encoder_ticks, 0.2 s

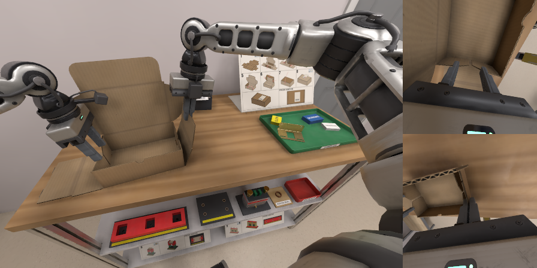R joints 109 37 -101 89 -69 83 55, 483 -137 990, 1 17 -99, -6 -98 -17, 2. L joints 89 35 -82 86 -86 91 -43, 500 134 932, 0 -14 -99, -100 7 -1, 49. Torso joints 351. Base. Head -22 40. Camera 117 -33 1234, 71 -29 -64, -38 -93 0
3290,2466,904,3065,1259,2997,2673,2,3058,2442,1115,3027,1065,3079,1563,49,351,0,0,2048,1794,2504

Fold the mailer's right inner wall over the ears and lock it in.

3273,2518,899,3079,1248,2992,2635,20,3046,2442,1107,3023,1058,3072,1559,50,350,0,0,2048,1795,2504
